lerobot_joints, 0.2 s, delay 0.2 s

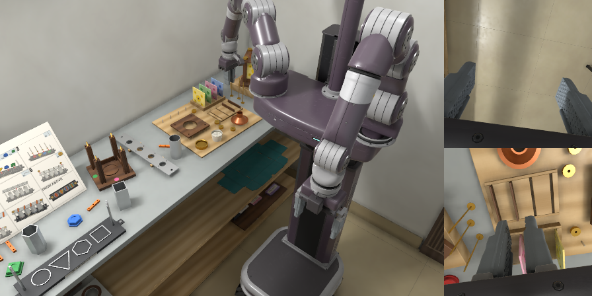R joints 123 49 30 70 0 32 -29, -184 -571 187, 0 0 -100, 100 -7 0, 19. L joints 3 15 24 112 0 29 -3, 388 207 333, 0 0 -100, 0 100 0, 94. Torso joints 897. Base. Camera 1006 441 1108, -57 -51 -65, -66 75 -1
{"right_j1.pos": 122.7, "right_j2.pos": 48.6, "right_j3.pos": 29.7, "right_j4.pos": 70.2, "right_j5.pos": 0.3, "right_j6.pos": 31.8, "right_j7.pos": -28.9, "right_grip.pos": 20, "left_j1.pos": 3.5, "left_j2.pos": 14.6, "left_j3.pos": 24.3, "left_j4.pos": 112.1, "left_j5.pos": -0.1, "left_j6.pos": 29.1, "left_j7.pos": -3.4, "left_grip.pos": 100, "t1.pos": 896.9, "forward.pos": 0.0, "left.pos": 0.0, "turn_left.pos": 0.0}

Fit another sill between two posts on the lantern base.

{"right_j1.pos": 122.8, "right_j2.pos": 61.0, "right_j3.pos": 29.8, "right_j4.pos": 62.3, "right_j5.pos": 0.3, "right_j6.pos": 27.1, "right_j7.pos": -29.1, "right_grip.pos": 20, "left_j1.pos": 3.5, "left_j2.pos": 14.6, "left_j3.pos": 24.3, "left_j4.pos": 112.0, "left_j5.pos": -0.1, "left_j6.pos": 29.1, "left_j7.pos": -3.4, "left_grip.pos": 100, "t1.pos": 896.9, "forward.pos": 0.0, "left.pos": 0.0, "turn_left.pos": 0.0}
